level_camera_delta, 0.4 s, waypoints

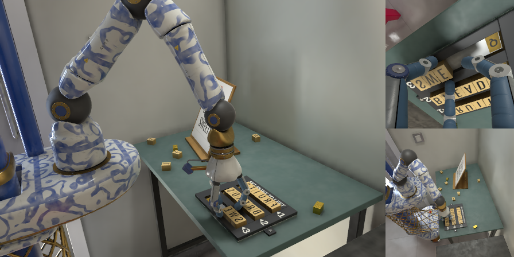R 49 489 677, 1 100 -2, 55 1 84, 44, tips 0 -30 147, 25 15 146, -26 15 147. Base. Camera 523, -3 36 93, 100 8 0

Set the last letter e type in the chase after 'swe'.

R493475520500507500501t500500500i500500500m500500500 B500500500
